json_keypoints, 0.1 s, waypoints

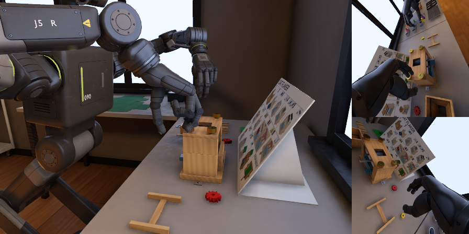R 447 -245 221, 0 0 -100, 85 53 0, 40, tips 15 19 124, 24 74 125, 6 74 125, -10 40 66, -21 39 59. L 444 117 230, 0 -1 -100, -45 89 -1, 36, tips 15 -21 124, 23 -72 125, 6 -72 125, -10 -40 66, -21 -39 60. Base. Camera 574 -701 377, -25 93 -28, 97 25 -2
{"right": {"points": [447.1, -245.1, 340.8, 421.6, -260.6, 220.8, 472.2, -229.3, 220.8], "thumb": [14.6, 19.4, 124.5], "index": [23.7, 73.9, 125.4], "middle": [6.0, 73.9, 124.8], "ring": [-9.8, 40.2, 66.1], "little": [-21.0, 39.1, 59.3]}, "left": {"points": [443.7, 118.1, 350.5, 431.4, 142.2, 230.3, 456.4, 92.2, 230.7], "thumb": [15.1, -21.4, 124.1], "index": [23.4, -72.3, 125.1], "middle": [5.9, -72.3, 125.3], "ring": [-9.9, -40.1, 65.9], "little": [-21.4, -39.0, 59.8]}, "base": [0.0, 0.0, 0.000]}

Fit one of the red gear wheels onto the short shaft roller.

{"right": {"points": [445.8, -246.0, 341.1, 420.8, -261.2, 220.9, 472.1, -229.5, 221.3], "thumb": [14.3, 19.1, 124.8], "index": [23.6, 74.1, 125.4], "middle": [5.5, 74.2, 124.7], "ring": [-9.9, 40.2, 65.9], "little": [-21.7, 38.8, 59.5]}, "left": {"points": [445.4, 230.8, 350.5, 423.3, 249.6, 230.6, 466.5, 212.9, 230.3], "thumb": [14.6, -20.8, 124.5], "index": [23.4, -72.1, 125.1], "ring": [-9.9, -40.1, 65.4], "little": [-21.1, -39.1, 60.0]}, "base": [0.0, 0.1, 0.001]}
